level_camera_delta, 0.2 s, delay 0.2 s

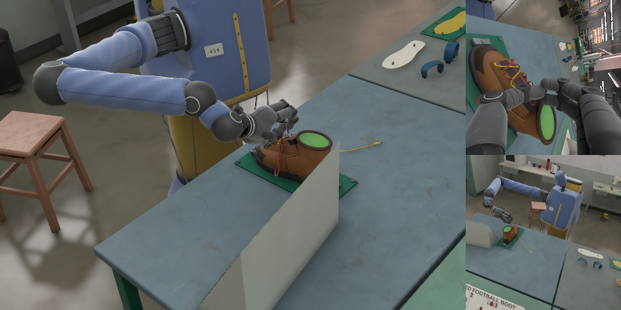R 61 941 1402, 57 48 67, 56 -82 12, 0, tips 0 -8 159, 15 4 160, -15 8 160. Base. Camera 1911, -5 59 80, 100 9 0

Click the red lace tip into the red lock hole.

R501502500t500503498i500499499m500497498 B500500500
